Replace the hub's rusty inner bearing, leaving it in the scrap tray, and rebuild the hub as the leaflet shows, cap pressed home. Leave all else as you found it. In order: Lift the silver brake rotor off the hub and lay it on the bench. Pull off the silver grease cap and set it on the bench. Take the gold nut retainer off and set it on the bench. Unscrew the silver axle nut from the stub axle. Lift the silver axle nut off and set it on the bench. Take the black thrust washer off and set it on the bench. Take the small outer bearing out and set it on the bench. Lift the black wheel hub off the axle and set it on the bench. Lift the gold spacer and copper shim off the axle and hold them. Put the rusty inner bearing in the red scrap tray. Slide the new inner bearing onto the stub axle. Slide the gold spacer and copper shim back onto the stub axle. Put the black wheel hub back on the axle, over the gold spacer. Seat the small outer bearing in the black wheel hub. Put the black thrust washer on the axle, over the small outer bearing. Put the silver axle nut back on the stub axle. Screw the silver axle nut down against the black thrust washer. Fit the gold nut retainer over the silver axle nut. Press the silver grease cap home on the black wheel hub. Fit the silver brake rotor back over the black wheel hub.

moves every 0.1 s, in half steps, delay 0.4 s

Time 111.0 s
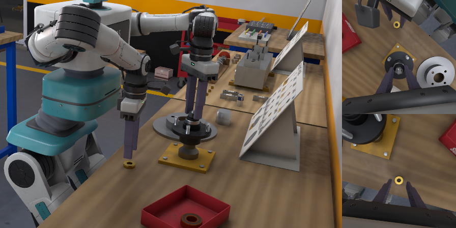C521 R488651551500600500485500401052e458552490 L532625573500600500439500580037e537564648

L500500500500386500500
L500500500500384500500
L500500500500384500500
L500500500500384500500
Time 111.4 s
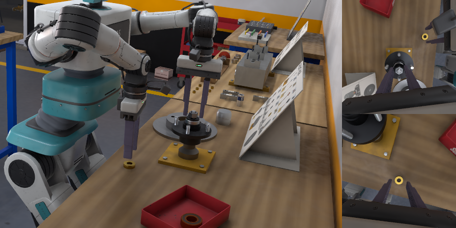C521 R488651551500600500485500401052e458552490 L532625573500600500400500494037e536560648

L500500500500384500500
L500500500500384500500
L500500500500384500500
L499500498500386500500
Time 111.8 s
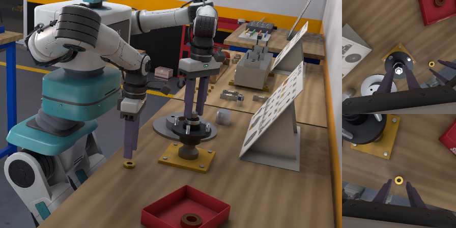C521 R488651551500600500485500401052e458552490 L533625573500600500441500420037e536557648

L500500500500386500500
L500500500500384500500e489472497
L500500500502384499500
L500498500500392500475
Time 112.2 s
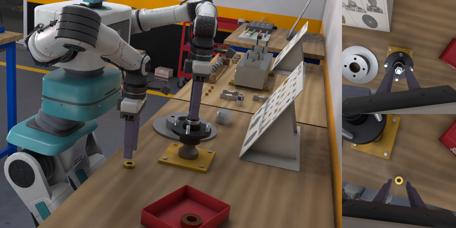C521 R488651551500600500485500401052e458552490 L532625573500600500523500403037e534554648

L500498500500432500500
L501500502
hold
L500500500500500500500
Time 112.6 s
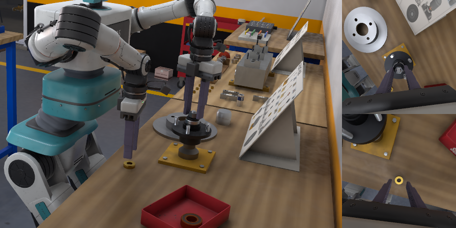C521 R488651551500600500485500401052e458552490 L532625573500600500588500453037e532548648

hold
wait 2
L501500502500550500500
L501500502500598500500
L500500500500614500500
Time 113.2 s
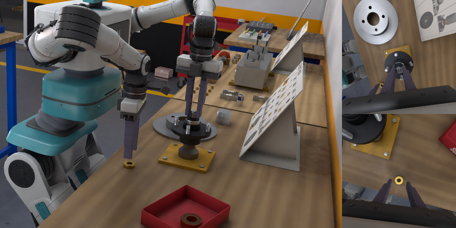C521 R488651551500600500485500401052e458552490 L532625573500600500593500463023e532548648

L502500499500614500500
L502500499500616500500
L502500499500616500500
L502500499500616500500
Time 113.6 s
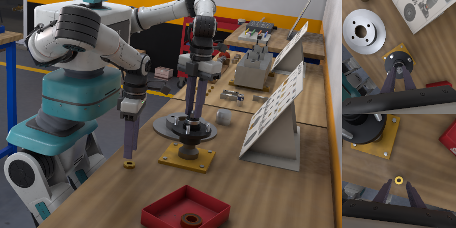C521 R488651551500600500485500401052e458552490 L532625573500600500558500418023e533551648

L504500499500616500500
L503500497500614500500
L503500497500614500500
L503500497500616500500
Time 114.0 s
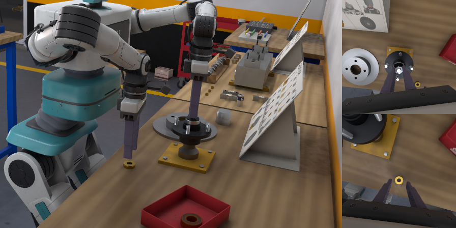C521 R488651551500600500485500401052e458552490 L532625573500600500474500403023e535556648

L501500496498616501500
L501500496498616501500
L501500496498616501500
L501500496498616501500
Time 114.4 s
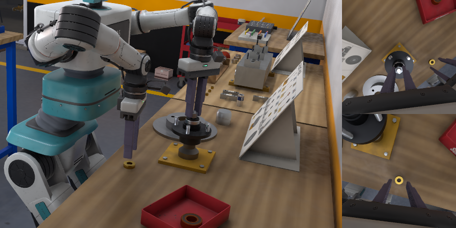C521 R488651551500600500485500401052e458552490 L532625574500600501410500457023e536560648

L499500496500616500500
L499500496500616500500e501506496
L499500496501616502500
L499500496501616502500
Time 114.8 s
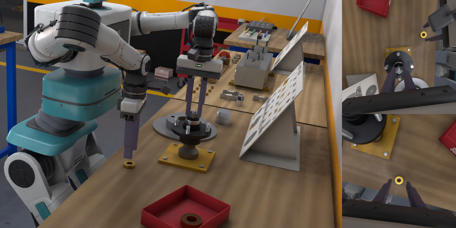C521 R488651551500600500485500401052e458552490 L533625574500600500409500542023e537563648

L497500497501616502500
L497500497501616502500
L497500499501616502500
L497500499500616500500
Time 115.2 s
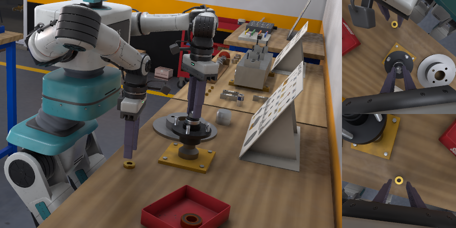C521 R488651551500600500485500401052e458552490 L533625573501600500473500596023e537565648

L497500499500608500514
L497500499501568502500
hold
L498500501500504500500
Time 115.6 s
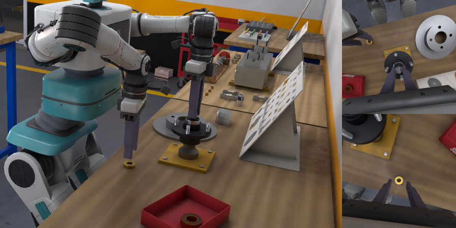C521 R488651551500600500485500401052e458552490 L533625573501600500557500582023e538567648

hold
hold
hold
hold
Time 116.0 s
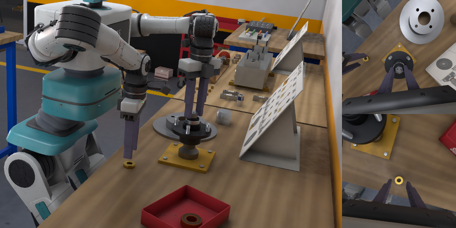C521 R488651551500600500485500401052e458552490 L532625573500600500579500562037e538568647

L500500500500452500500
L500500500500402500500
L500500500500386500500
L500500500500384500500e497486499
L500500500500384500500
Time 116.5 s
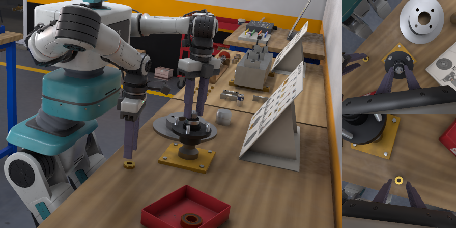C521 R488651551500600500485500401052e458552490 L532625573500600500569500572037e538568647

L500500500500384500500
L500500500500384500500
L500500500500384500500
L500500500498386501500
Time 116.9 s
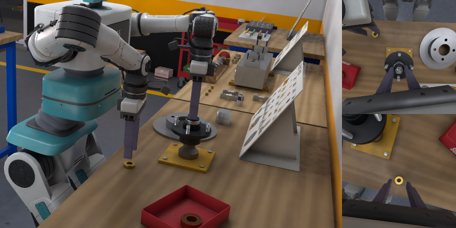C521 R488651551500600500485500401052e458552490 L532625573501600500500500600037e537566647

L500500500498386501500
L500500500500384500500e496482501
L500500500500384500500
L499500498500384500500
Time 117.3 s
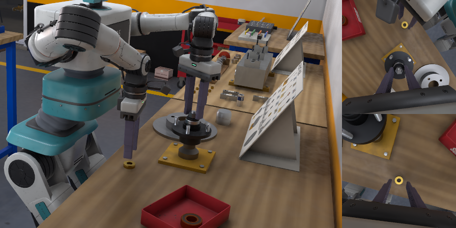C521 R488651551500600500485500401052e458552490 L532625573500600501424500565037e537564647

L500500500500384500500
L500500500500384500500
L500500500500384500500
L500500500500384500500
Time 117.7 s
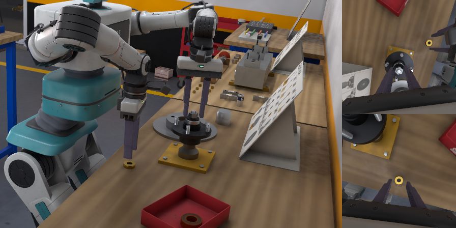C521 R488651551500600500485500401052e458552490 L532625573500600500401500483037e536561648

L500500500500386500500
L500500500500386500500
L500500500500384500500e491474499
L500498500500384500500
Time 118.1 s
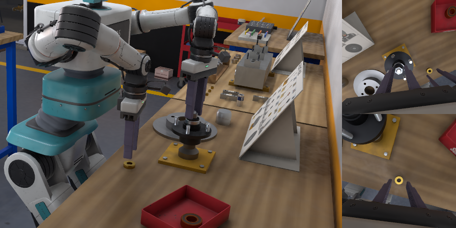C521 R488651551500600500485500401052e458552490 L533625573500600500460500409037e535557648

L500498500500384500500
L500500500500384500500
L500500500500392500475
L498500501500434500500
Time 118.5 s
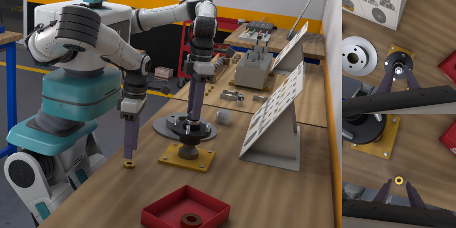C521 R488651551500600500485500401052e458552490 L532625573500600500534500406037e534554648

L500500500500476500500
hold
hold
hold
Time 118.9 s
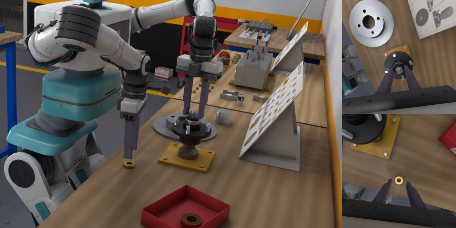C521 R488651551500600500485500401052e458552490 L532625573500600500591500459037e532549648

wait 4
L503502501
hold
hold
L503502501500550500500
L503502501500598500500
L503502501500614500500
L503502501502616499500
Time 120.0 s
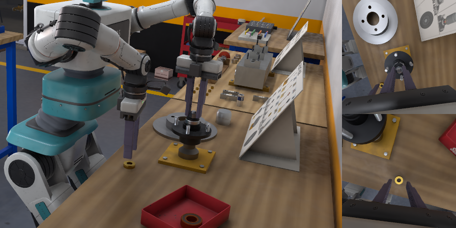C521 R488651551500600500485500401052e458552490 L532625573500600499593500463023e532549648

L504502501500618500500
L504502501500618500500
L504502501499616498500
L504502499499616498500
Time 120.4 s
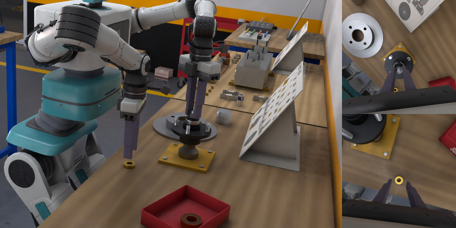C521 R488651551500600500485500401052e458552490 L532625573500600500549500413023e534553648

L504502499500616500500
L504502499500618500500
L504502499499618498500
L503502497500616500500
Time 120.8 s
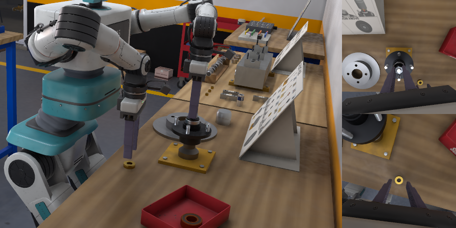C521 R488651551500600500485500401052e458552490 L532625573500600500465500406023e536557648

L503502497500616500500
L503502497498618501500
L501502497498618501500
L501502497498616501500
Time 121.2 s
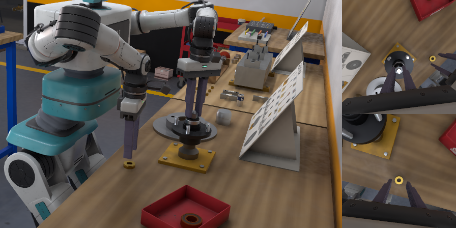C521 R488651551500600500485500401052e458552490 L532625574500600501406500467023e537561648

L501502497498616501500
L499502498498618501500e502506499
L499502498500618500500
L499502498500616500500
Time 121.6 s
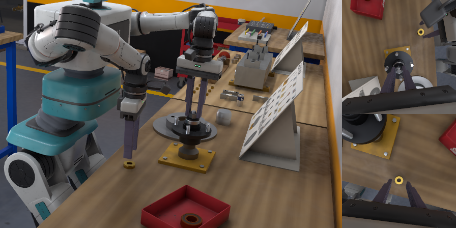C521 R488651551500600500485500401052e458552490 L533625573500600501414500551023e537564648

L499502498501616502500
L499502498501616502500
L500502500500616500500
L500502500500608500514
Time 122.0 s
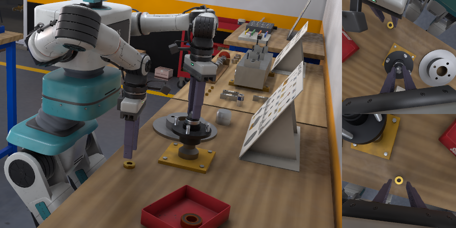C521 R488651551500600500485500401052e458552490 L533626573501600500484500599023e537566648

L500502500501566502500
L500502500500524500500
L501502502500504500500
hold
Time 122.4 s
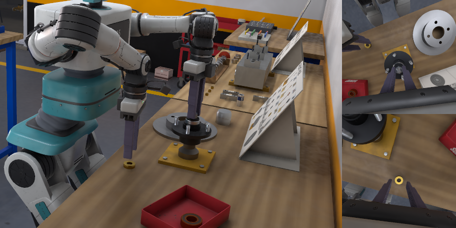C521 R488651551500600500485500401052e458552490 L533626573501600500565500576023e538568648

hold
hold
hold
L499500498500454500500
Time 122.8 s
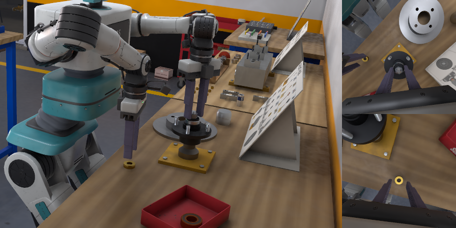C521 R488651551500600500485500401052e458552490 L533626573500600500579500562037e538568648

L499500498500406500500
L500498500500390500500
L500500500500390500500
L500500500500390500500
L500500500500388500500
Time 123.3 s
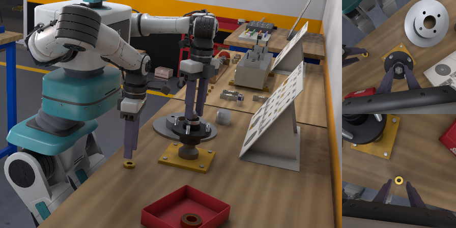C521 R488651551500600500485500401052e458552490 L533626573500600500553500585037e538568648

L500500500500388500500e497484505
L500500500500390500500
L500498500498390501500
L498500501498388501500
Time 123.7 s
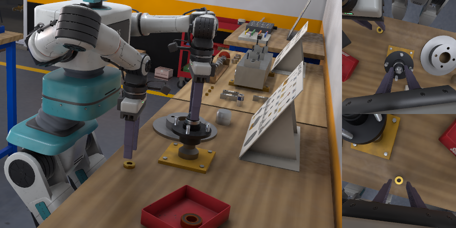C521 R488651551500600500485500401052e458552490 L533626573500600500484500599037e538566647

L498500501500388500500
L500500500500390500500
L502500499500390500500
L500500500500388500500
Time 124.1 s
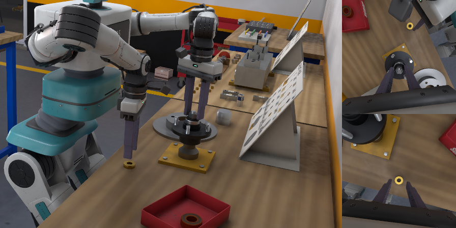C521 R488651551500600500485500401052e458552490 L533626573500600500410500544037e537563648

L500500500500388500500
L500500500500390500500
L500500500500390500500
L500500500500390500500e494478500
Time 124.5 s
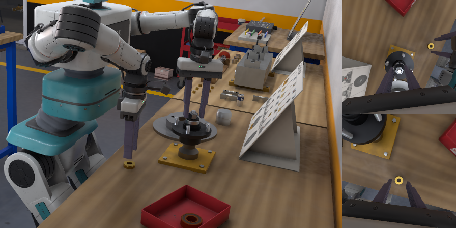C521 R488651551500600500485500401052e458552490 L533626573500600500407500463037e536561648

L500500500500390500500
L500498500500396500475
L500500500500434500500
hold
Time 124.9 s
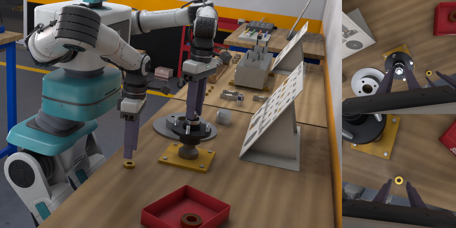C521 R488651551500600500485500401052e458552490 L533626573500600500465500406037e536557648

hold
hold
hold
hold
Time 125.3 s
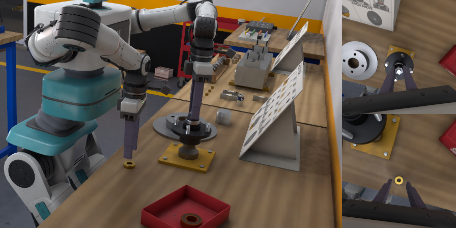C521 R488651551500600500485500401052e458552490 L533626573500600500514500401024e535555648

hold
L497500499
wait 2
R500526500 L497500499500544500500
R500550500e518546492 L497500499500588500500
R500548500e516548490 L497500499500606500500
R500532500500500500468 L497500499500606500500
R500516500 L497500499500606500500
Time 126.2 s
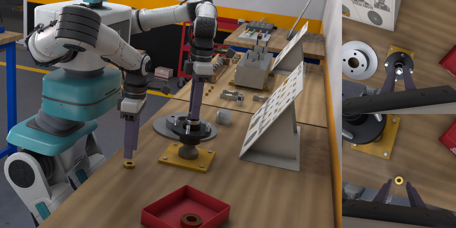C521 R488651551500600500485500401052e458552490 L533626573500600500510500401023e535555648

R500506500 L497500499500608500500
R500502500 L498500501500608500500
L498500501500606500500
L498500501500606500500
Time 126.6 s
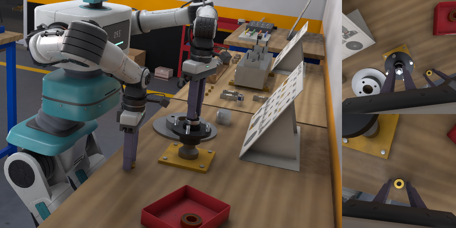C521 R488661551500600500485500401052e462560489 L533626573500600500430500429023e536559648

L500500500500606500500
L500500500500606500500
L500500500500606500500
L500500500500606500500
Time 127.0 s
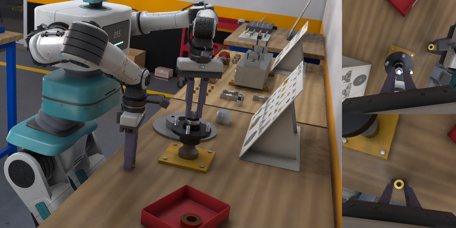C521 R488661551500600500485500401034e462560489 L532626573500600500400500501023e537562648

L502500499500606500500
L502500499500606500500
L502500499500604500500
L502500499500604500500
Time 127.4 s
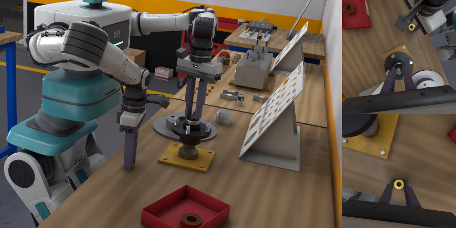C521 R488661551500600500485500401034e462560489 L532626573500600500431500573023e537565648

L502500499500606500500
L504500499500606500500
L503500497500606500500
L503500497500606500500e499500498
